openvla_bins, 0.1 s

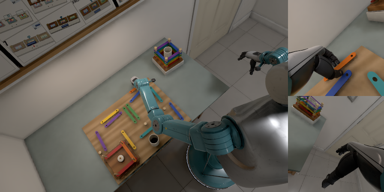R 617 -185 1017, 12 44 89, -31 -84 45, 96, tips 15 -12 123, 21 106 124, 4 106 125. L -47 -70 1209, 9 41 91, 63 68 -37, 23, tips 15 -28 125, 21 -66 125, 4 -67 126. Base. Camera 1070, -12 -43 -89

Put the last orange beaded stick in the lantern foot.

128 128 128 128 128 128 255 128 128 128 128 128 128 128 128 128 128 128 128 128 128 128 30 128 128 128 128 128 128 128 128 128 128 128 128
